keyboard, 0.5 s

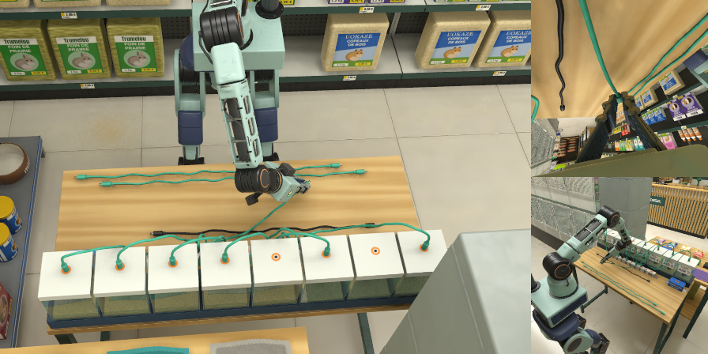R 186 1414 943, 52 73 44, -67 2 74, 12. Camera 2280, 5 82 56, 100 -6 0

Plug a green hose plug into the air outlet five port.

> a21 r70 s25 k15 q11 j6 x12
